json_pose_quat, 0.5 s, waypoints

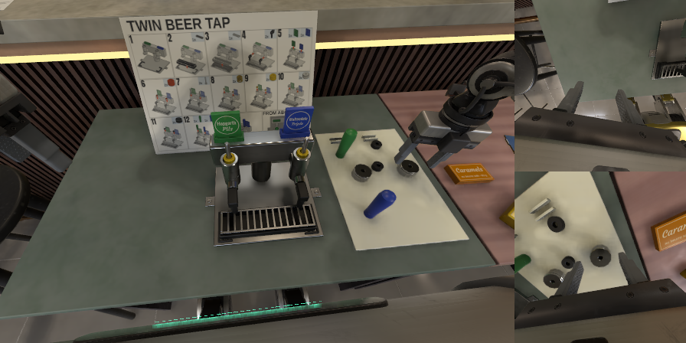R 372 -414 45, 0 0 -100, -26 -96 0, 65. L 321 274 210, 0 0 -100, -35 -94 0, 59. Base. Head -6 55. Camera 112 -8 430, 57 -6 -82, -10 -99 0
{"right": {"position": [0.372, -0.414, 0.045], "rotation": [0.001, -0.991, 0.133, 0.002], "gripper": 0.065}, "left": {"position": [0.321, 0.274, 0.210], "rotation": [0.001, 0.985, -0.175, -0.001], "gripper": 0.059}, "base": [0.000, 0.000, 0.000], "head": [-0.105, 0.961]}

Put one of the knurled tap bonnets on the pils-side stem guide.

{"right": {"position": [0.371, -0.414, 0.021]}, "head": [-0.108, 0.960]}
